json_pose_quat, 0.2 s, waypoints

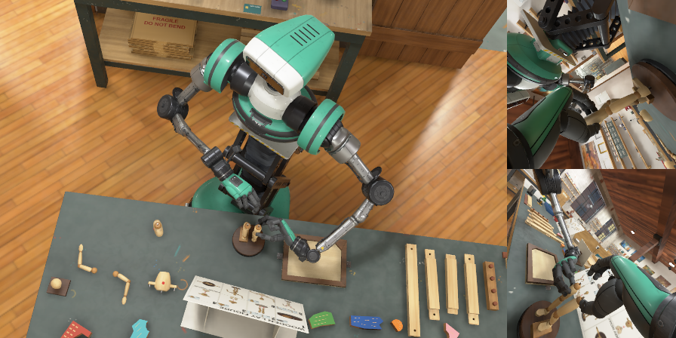R 321 139 1121, 20 51 -84, 3 85 52, 50, tips 15 14 124, 24 79 126, 6 79 125, -10 40 66, -21 39 59. L 340 210 1029, 59 -80 -7, 80 60 -4, 18, tips 14 -30 124, 23 -62 125, 6 -64 125, -10 -43 56, -22 -41 51. Base. Camera 1018 418 2926, -41 -17 -90, -57 81 11
{"right": {"position": [0.321, 0.139, 1.121], "rotation": [0.092, 0.041, 0.958, 0.269], "gripper": 0.050, "thumb": [0.015, 0.014, 0.124], "index": [0.024, 0.079, 0.126], "middle": [0.006, 0.079, 0.125], "ring": [-0.010, 0.040, 0.066], "little": [-0.021, 0.039, 0.059]}, "left": {"position": [0.340, 0.210, 1.029], "rotation": [0.601, 0.316, 0.661, -0.320], "gripper": 0.018, "thumb": [0.014, -0.030, 0.124], "index": [0.023, -0.062, 0.125], "middle": [0.006, -0.064, 0.125], "ring": [-0.010, -0.043, 0.056], "little": [-0.022, -0.041, 0.051]}, "base": [0.000, 0.000, 0.000]}

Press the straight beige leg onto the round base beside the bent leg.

{"right": {"position": [0.322, 0.145, 1.117], "rotation": [0.083, 0.062, 0.958, 0.266], "index": [0.023, 0.079, 0.126], "middle": [0.006, 0.078, 0.125], "little": [-0.021, 0.039, 0.060]}, "left": {"position": [0.339, 0.210, 1.027], "gripper": 0.003, "thumb": [0.016, -0.053, 0.116], "index": [0.022, -0.051, 0.121], "middle": [0.006, -0.052, 0.120], "little": [-0.021, -0.041, 0.051]}}
